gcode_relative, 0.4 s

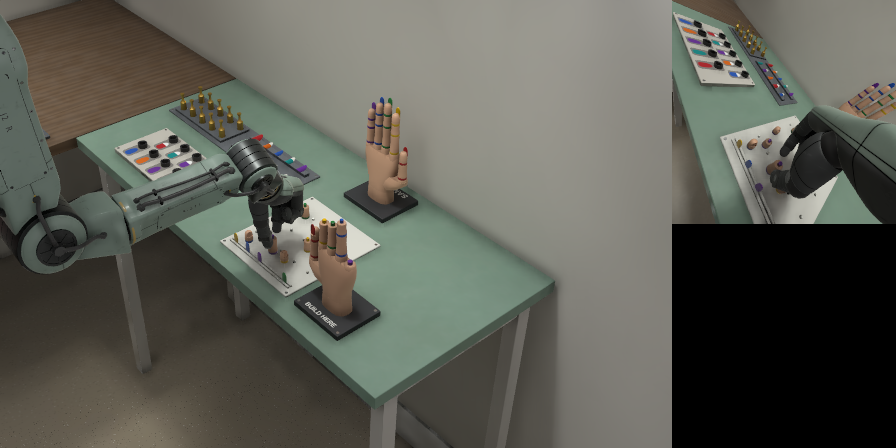R 504 187 46, 0 0 -100, 67 74 0, 14, tips 19 33 148, 20 79 150, 8 53 90, -13 48 80. Base. Camera 74 -1067 1066, 32 73 -60, 91 -41 0

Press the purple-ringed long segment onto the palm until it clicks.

G91 G1 X-0.4 Y-1.3 Z-13.2 A0.0 B0.0 C0.0 S13.3
